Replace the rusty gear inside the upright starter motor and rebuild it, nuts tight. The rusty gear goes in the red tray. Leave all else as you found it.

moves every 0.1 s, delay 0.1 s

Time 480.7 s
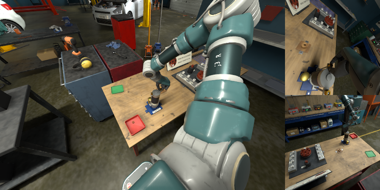C550 R535623362500600500596500528002t515534624i516557626m506545563r490543556l478542551e557515324 E462550

R500499499500456500500t500499500
R500499499500444500500t500498500i499501500e531491480
R500499499500442500500t500498500i500501500
R500499499501441499500t499495499i499506499m500500502r500499501l500499501e530490475
R499500499501441500500t499494499i499508499m500501504r500499502
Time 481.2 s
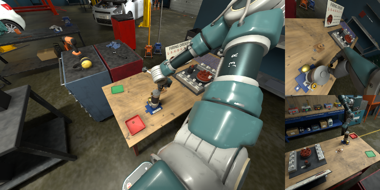C550 R535623362499600500554500584007t516531624i516560626m506545563r490543556l478542551e569511316 E462550

R499499498500442500500t499496500i499506500m500499505r500498506l501498505e524492476
R499499499500442500500t500499500m500498508r500499504l501499504
R500499499501442500500r500497504
R500500499500442500500r500499505l501498503
R500499499500442500500m500500502l501499503
